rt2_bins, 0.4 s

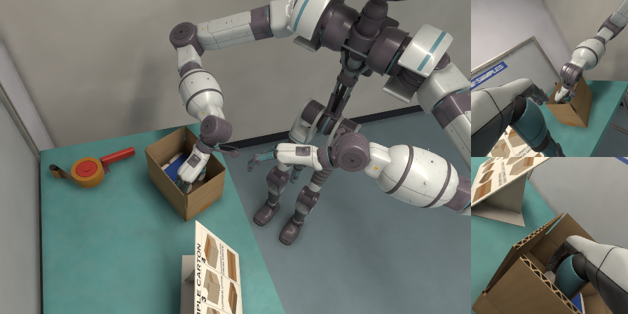R 622 -241 71, 5 -13 -99, 100 -3 6, 32, tips 20 32 153, 30 84 155, 6 84 155. L 519 15 300, 15 -27 -95, -47 83 -31, 119, tips 22 14 152, 30 -128 154, 5 -130 154. Base. Camera 1120 206 1137, -54 -29 -79, -60 79 11

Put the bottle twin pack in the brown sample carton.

0 129 132 112 137 127 128 188 126 119 130 128 136 131 128 130 129 128 128 128 128 128 128 0 128 128 128 128 128 128 128 128 128 128 128 128
